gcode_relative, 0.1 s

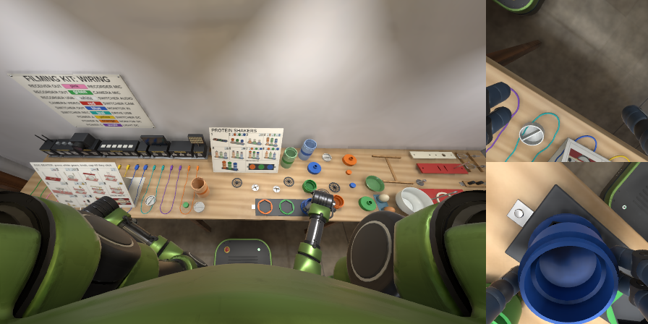R 345 -378 65, -2 1 -100, -69 72 2, 68, tips 0 -42 145, 12 43 147, -12 43 147. L 193 520 200, 0 0 -100, -48 88 0, 95, tips 0 57 145, 12 -56 146, -12 -56 146. Base. Camera 98 0 955, 51 0 -86, 0 -100 0

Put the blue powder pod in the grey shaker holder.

T1 G91 G1 X0.0 Y0.0 Z0.0 A0.0 B0.0 C0.0 S52.6
T2 G91 G1 X0.0 Y0.0 Z0.0 A0.0 B0.0 C0.0 S95.6
